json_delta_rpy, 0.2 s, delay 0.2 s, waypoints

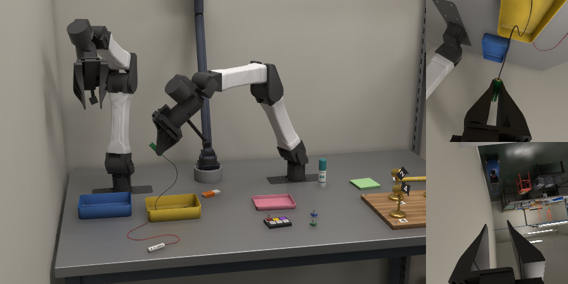R 374 -367 375, 87 9 -48, -13 99 -4, 40. L 259 -183 196, -8 -75 -66, 100 -4 -7, 13. Camera 2055 -308 776, -94 15 -29, 16 99 -1

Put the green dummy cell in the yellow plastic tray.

{"right": {"position": {"x": 0.9, "y": 0.0, "z": 1.0}, "rotation": {"roll": 0.0, "pitch": 0.0, "yaw": -0.1}}, "left": {"position": {"x": 9.9, "y": 1.6, "z": -75.5}, "rotation": {"roll": 12.2, "pitch": -6.4, "yaw": -4.5}, "grip": 0.10}}
